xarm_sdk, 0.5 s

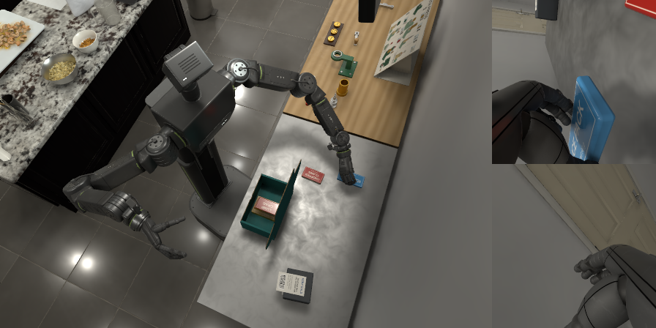R 387 -396 624, 71 68 -20, 66 -74 -15, 81, tips 13 -10 103, 18 89 104, 3 90 105, -11 90 102, -24 88 86. L 630 304 63, 62 16 -77, -29 95 -4, 52, tips 13 -8 104, 19 -74 105, 4 -71 105, -10 -68 102, -23 -69 92. Base. Camera 730 -412 1549, -33 29 -90, 78 62 -9
right.set_servo_cartesian([387.0, -396.5, 624.4, -144.1, -75.6, 6.8])
right.set_gripper_position(850)
right.move_thumb(12.5, -10.4, 103.3)
right.move_index(17.8, 89.0, 104.3)
right.move_middle(3.3, 89.6, 105.3)
right.move_ring(-10.6, 89.9, 102.2)
right.move_little(-23.6, 87.8, 85.8)
left.set_servo_cartesian([630.3, 303.7, 63.4, -176.9, 39.4, -160.9])
left.set_gripper_position(547)
left.move_thumb(12.7, -8.2, 104.3)
left.move_index(18.5, -73.9, 105.4)
left.move_middle(3.6, -71.3, 105.1)
left.move_ring(-10.5, -67.6, 102.4)
left.move_little(-23.0, -68.6, 91.6)
base.move(0.0, 0.0, 0.0)

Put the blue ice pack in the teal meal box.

right.set_servo_cartesian([387.4, -397.0, 624.2, -144.2, -75.6, 6.9])
left.set_servo_cartesian([630.6, 303.5, 75.0, -176.7, 39.3, -160.9])
left.set_gripper_position(389)
left.move_thumb(13.1, -19.5, 103.4)
left.move_index(17.6, -64.9, 104.9)
left.move_middle(3.5, -69.3, 104.6)
left.move_ring(-10.5, -68.2, 102.4)
